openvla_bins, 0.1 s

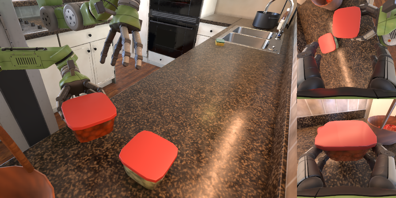R -186 36 521, 49 75 -45, -84 27 -46, 108, tips 18 -63 148, 18 61 147, -18 53 147, -18 -55 147. L -86 -105 501, -20 97 11, -57 -21 79, 126, tips 19 77 145, 18 -77 144, -18 -78 144, -18 77 144. Camera 1354, 5 -81 -58

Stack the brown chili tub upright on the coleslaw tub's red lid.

140 132 121 130 120 123 189 128 128 128 128 128 128 128 128 128 128 128 128 129 123 130 126 128 127 255 128 128 128 128 128 128 128 128 128 128 128 128
